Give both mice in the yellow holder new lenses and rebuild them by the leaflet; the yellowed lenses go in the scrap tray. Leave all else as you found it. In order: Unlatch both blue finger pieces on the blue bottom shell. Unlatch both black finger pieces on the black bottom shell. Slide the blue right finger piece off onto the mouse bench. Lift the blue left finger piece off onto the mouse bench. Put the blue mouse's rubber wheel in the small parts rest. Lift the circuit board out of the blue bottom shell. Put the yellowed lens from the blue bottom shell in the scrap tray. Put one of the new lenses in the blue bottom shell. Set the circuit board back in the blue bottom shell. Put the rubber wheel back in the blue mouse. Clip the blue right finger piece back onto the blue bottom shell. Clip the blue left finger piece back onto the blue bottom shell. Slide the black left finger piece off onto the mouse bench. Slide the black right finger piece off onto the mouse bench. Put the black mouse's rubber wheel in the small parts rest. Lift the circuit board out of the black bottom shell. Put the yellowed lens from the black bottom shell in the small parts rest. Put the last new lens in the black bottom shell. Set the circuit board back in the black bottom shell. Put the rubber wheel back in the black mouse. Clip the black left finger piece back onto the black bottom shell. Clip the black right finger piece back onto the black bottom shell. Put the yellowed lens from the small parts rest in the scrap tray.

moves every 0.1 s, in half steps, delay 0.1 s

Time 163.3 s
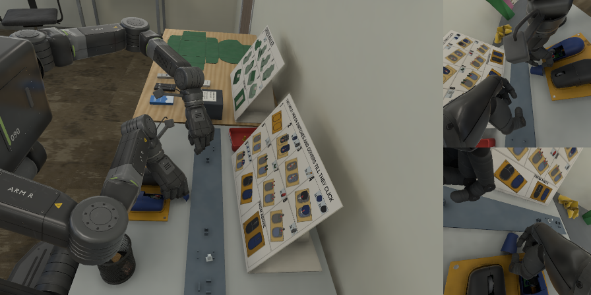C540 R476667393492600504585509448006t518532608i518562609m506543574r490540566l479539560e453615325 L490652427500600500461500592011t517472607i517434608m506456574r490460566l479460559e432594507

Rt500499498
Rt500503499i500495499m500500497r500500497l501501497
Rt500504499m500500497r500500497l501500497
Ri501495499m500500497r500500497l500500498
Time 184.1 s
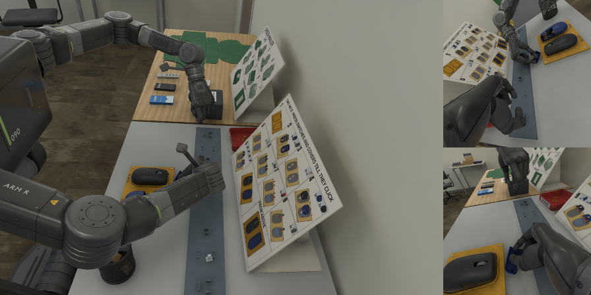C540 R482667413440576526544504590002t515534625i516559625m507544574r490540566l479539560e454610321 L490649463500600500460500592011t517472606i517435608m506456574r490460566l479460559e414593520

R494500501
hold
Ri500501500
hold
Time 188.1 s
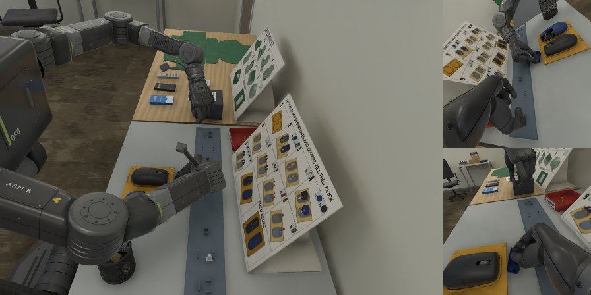C540 R481668414438576522539505592000t515539625i516553626m507544567r490541560l479541554e454610323 L490649463500600500460500592011t517472607i517435608m506456574r490460566l479460559e414593520

R500482500
R499482498
R499484498
hold
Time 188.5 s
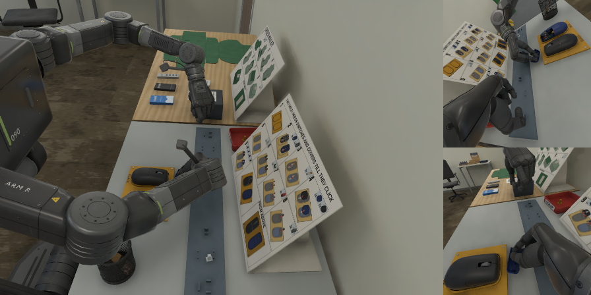C540 R481665414438576522539504592000t515539625i516553626m507544567r490541559l478540553e455609323 L490649463500600500461500592011t517472607i517435608m506456574r490460566l479460559e414593520

hold
R499498498
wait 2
R496496505497490490500
R493492513492478481500
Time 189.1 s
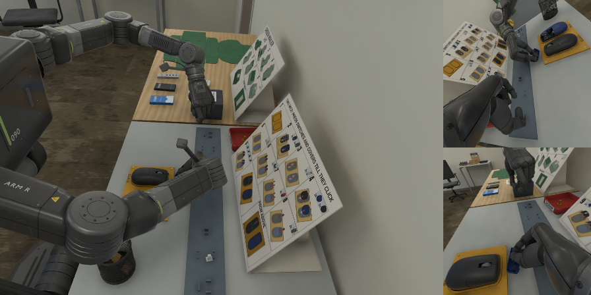C540 R481664414439576522538504592000t515539625i516553626m507544567r490541559l478540553e455608323 L490649463500600500460500592011t517472607i517435608m506456574r490460566l479460559e414593520

R491490518491472473500
R491492518491470473500e510468536
R489492517492470472500
R490492515494472471500
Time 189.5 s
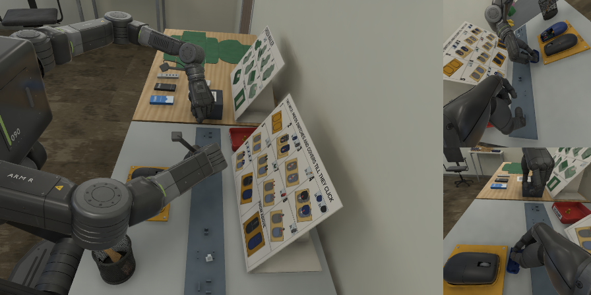C540 R480664417448585508523505597000t515539625i516553626m507544567r490541559l478540553e456605328 L490649463500600500460500592011t517472607i517435608m506456574r490460566l479460559e414593520

R489492513494472471500
R490494515497470472500
R488492515499470471500t502507498
R490494515499470471500
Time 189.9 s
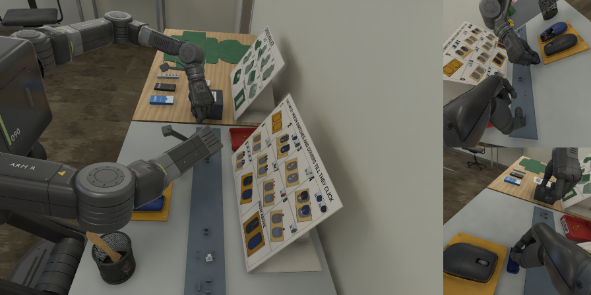C540 R479663419465594496504506600000t515539625i516553626m507544567r490541559l478540553e457600333 L490648463500600500460500592011t517472607i517435608m506456574r490460566l479460559e414593520

R489494513500470470500
R489496513501470472500
R489494513504470473500e501482506
R489496513504472473500
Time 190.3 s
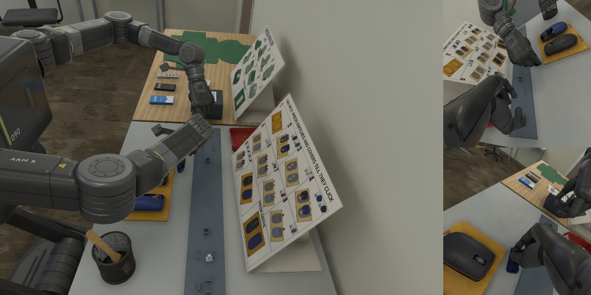C540 R478663423488599491482507598000t515539625i516553626m507544567r490541559l478540553e458596336 L490649463500600500460500592011t517472606i517435608m506456574r490460566l479460559e414594520

R488496511506472472500
R488496511508470473500
R489498508508470473500
R489500508509470475500
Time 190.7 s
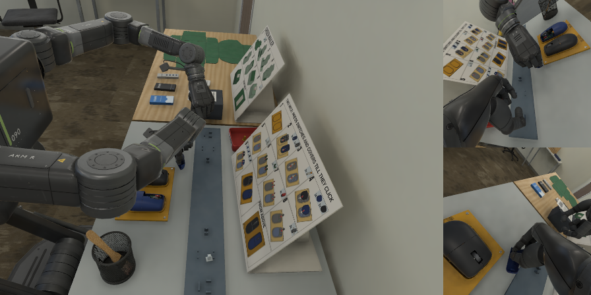C540 R477662426508600495464507593000t515539625i516553626m507544567r490541559l478540553e458595335 L490648463500600500461500592011t517472606i517435608m506456574r490460566l479460559e414594520

R489500508511470474500
R490500507512470476500
R490500507514470475500e499504489
R490500507515470476500
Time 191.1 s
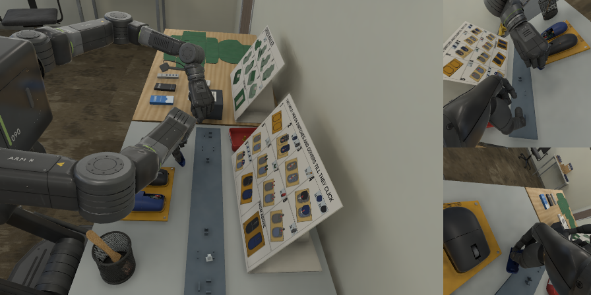C540 R476663428525597506447508585000t515539625i516553626m507544567r490541559l478540553e458596333 L490648463500600500460500592011t517472607i517435608m506456574r490460566l479460559e414594520

R490500507515470476500
R490502507517470477500
R492502506518470479500
R492504506518470479500
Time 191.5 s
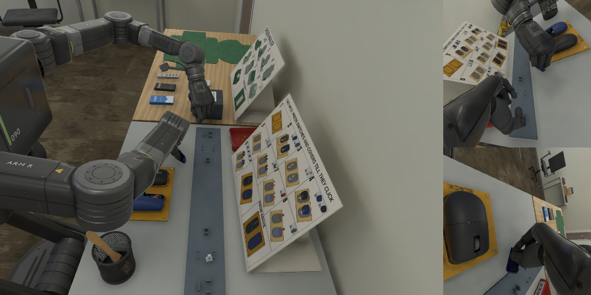C540 R475663430536591521434509574000t515539625i516553626m507544567r490541559l478540553e457598331 L490649463500600500460500592011t517472606i517435608m506456574r490460566l479460559e414594520

R492504506519470481500
R492504506521470480500
R495504507522470482500
R497504506523468483500
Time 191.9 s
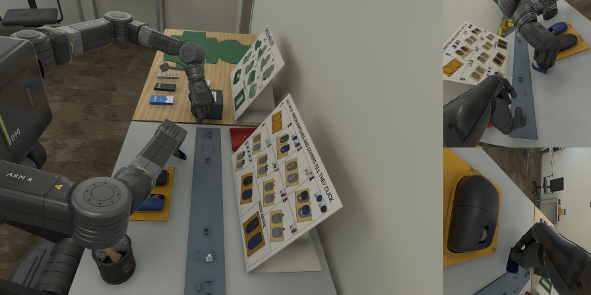C540 R474664433542580543420510559000t515539625i516553626m507544567r490541559l478540553e455608326 L490649463500600500461500592011t517472607i517435608m506456574r490460566l479460559e414594520

R497506506523468483500
R497504506522470486500e486544494
R495502503515480490500
hold
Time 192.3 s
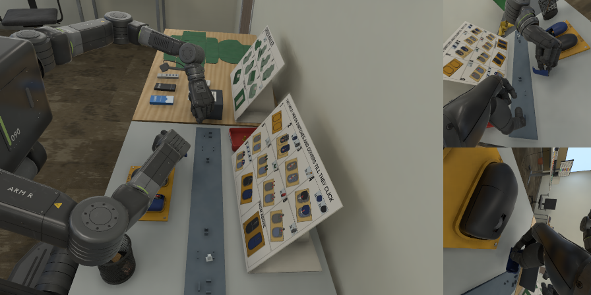C540 R473664435539569561411511544000t515539625i516553626m507544567r490541559l478540553e453616325 L490649463500600500460500592011t517472606i517435608m506456574r490460566l479460559e414594520

R497498499
hold
hold
Re504488503
Re509470504
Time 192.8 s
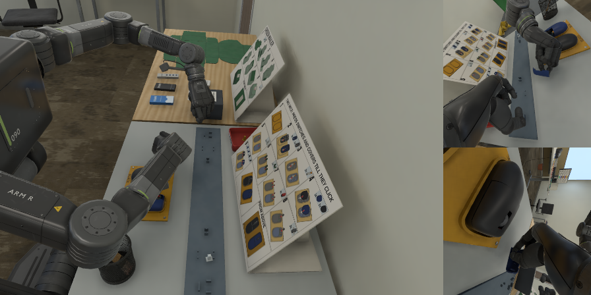C540 R473665435538566564410511542000t515539625i516553626m507544567r490541559l478540553e453616325 L490648463500600500460500592011t517472606i517435608m506456574r490460566l479460559e414594520

Re514454504
Re514450506
Re514452509
hold
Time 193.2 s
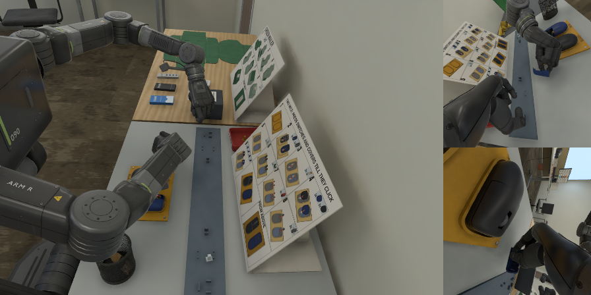C540 R473665435538566564410512542000t515539625i516553626m507544567r490541559l478540553e455607325 L490649463500600500460500592011t517472606i517435608m506456574r490460566l479460559e414593520

hold
hold
R498500501509488495500
R497504504520476492500e488550499
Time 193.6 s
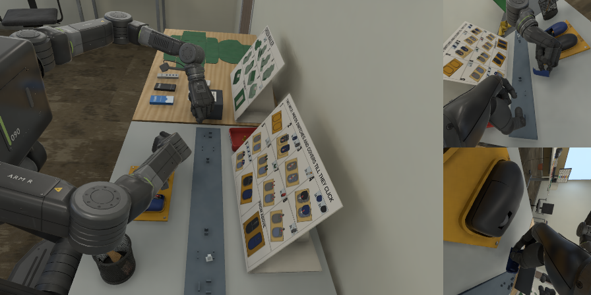C540 R473665435538566564410511542000t515539625i516553626m507544567r490541559l478540553e456606326 L490649463500600500461500592011t517472607i517435608m506456574r490460566l479460559e414593520

R498508505526470489500
R499506507525472491500
R498506505517480493500
R496504502
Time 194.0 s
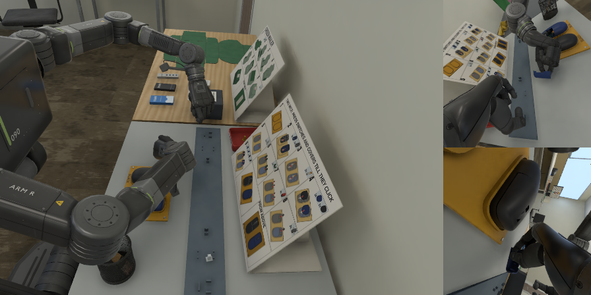C540 R473666438528552581404512525000t515539625i516553626m507544567r490541559l478540553e452618326 L490649462500600500460500592011t517472607i517435608m506456574r490460566l479460559e414594520

R497502499
hold
hold
hold
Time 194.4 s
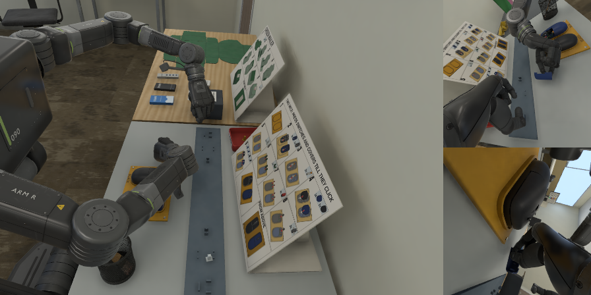C540 R472666438527551582404512524000t515539625i516553626m507544567r490541559l478540553e452619327 L490648463500600500460500592011t517472606i517435608m506456574r490460566l479460559e414593520

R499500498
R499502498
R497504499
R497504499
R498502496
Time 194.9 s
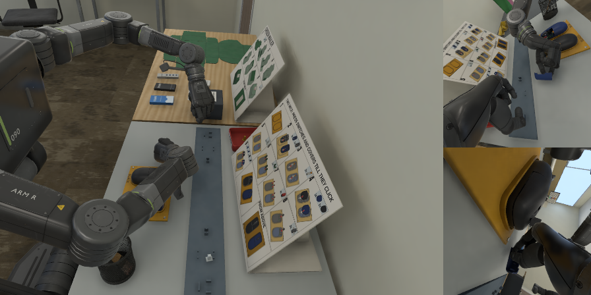C540 R472667438527551582404512524000t515539625i516553626m507544567r490541559l478540553e452620327 L490649463500600500460500592011t517472607i517435608m506456574r490460566l479460559e414593520

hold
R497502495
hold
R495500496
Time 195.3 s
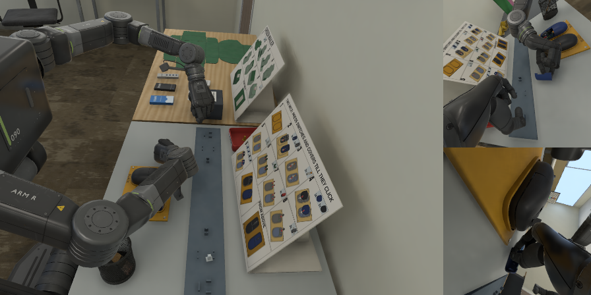C540 R472668437527551582404512524000t516540624i517551626m507544567r490541559l478540553e452620326 L490649463500600500460500592011t517472607i517435608m506456574r490460566l479460559e414594520

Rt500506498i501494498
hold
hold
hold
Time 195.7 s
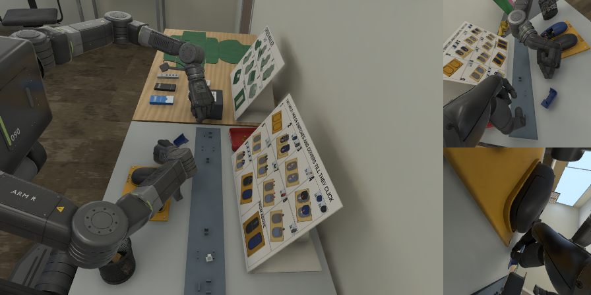C540 R472668437527551582404512524000t516541624i517552626m507544567r490541559l478540553e452620326 L490649463500600500461500592011t517472606i517435608m506456574r490460566l479460559e414593520

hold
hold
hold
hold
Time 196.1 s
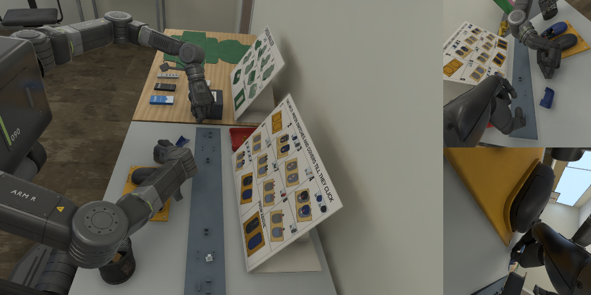C540 R472668437527551582404512524000t516541624i517552626m507544567r490541559l478540553e452620326 L490649463500600500460500592011t517472607i517435608m506456574r490460566l479460559e414593520

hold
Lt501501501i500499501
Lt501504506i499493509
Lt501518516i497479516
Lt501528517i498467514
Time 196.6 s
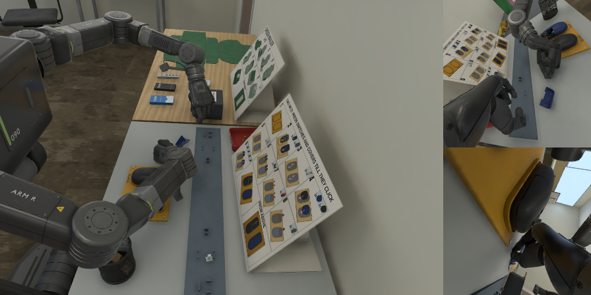C540 R472668437527551582404512524000t516541624i517552626m507544567r490541559l478540553e452620326 L490649463500600500460500592014t518473609i517432611m506456574r490460566l479460559e414593520

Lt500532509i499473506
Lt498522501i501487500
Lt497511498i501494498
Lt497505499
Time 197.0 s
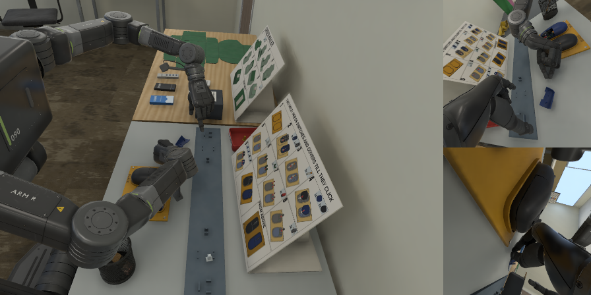C540 R472668437527551582404512524000t516541624i517552626m507544567r490541559l478540553e452620326 L490649463500600500460500592065t518507624i515398625m506456574r490460566l479460559e414593520

hold
hold
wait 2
R498480496t500504498i501495498 L496500497500506504500t500491501i500504500
R500464496500502500500t500498500i500502500m500500503r500500502l500500502 L492504497500512509500t500485501i500510500
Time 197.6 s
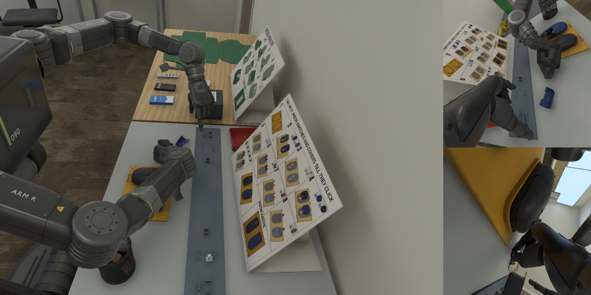C540 R472668437527551582404512524000t516541624i517552626m507544567r490541559l478540553e452620326 L490649463499600500461500592069t515512623i515399625m506456574r490460566l479460559e414593520

R503458492496508502500t500491500i499510500m500500506r500500504l501498503 L488506495501520515500t500485501i500509500
R504466486492516506500t499488500i498513500m500500506r500499503l501499505 L486508494502526521500t500488500i500506499
R508470476487526509500m499500505r500500502e512444476 L485510492501530524500t500487500i500507499
R510470472483532511500t500495500r500500502l500500503 L485510492501532524500t500487500i500510500
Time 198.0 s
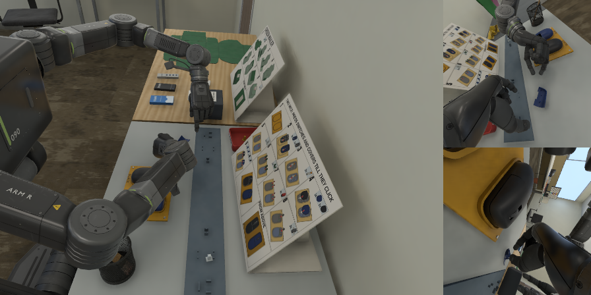C540 R473661435533556576406510533008t515530624i515563625m506544573r490541563l479539558e453612322 L487651462486599502477495597043t515491624i515412626m506456574r490460566l479460559e421595516

R511468469481534512500m500500501r500500502 L483508493501532524500t500488500i500511500
R509470470481534512500i500501500r500500502 L483510493501530524500t500490500i500512500
R511470469481536512500 L483510493501530524500t500492500i500512500
R514470470482536514500r500499501 L485510492501530524500t500492500i500512500
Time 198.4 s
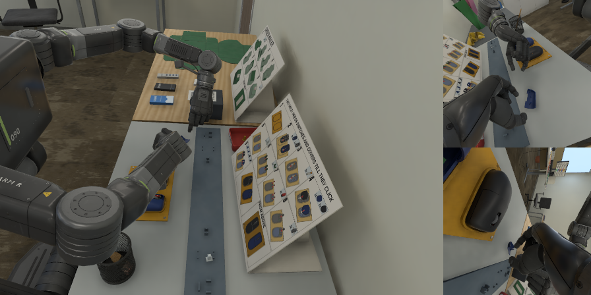C540 R476656429543567561414509550011t515528624i515565625m506544575r490541565l479539560e455601319 L484653461473596506497493600023t515479625i515425626m506456574r490460566l479460559e427596511

R514472470483536516500r500499501e503416501 L485510492501530524500t500491500i500513500
R514474470485534519500e499422503 L482512491501530524500t500498500i500502500
R514476470485534519500e497426506 L482512491501532524500t501490498i501511497m500500499r500500499l500500499
R516476469487534518500e494430510 L483510493503532523500t500499500i500504500m500501500r500500501l500501501
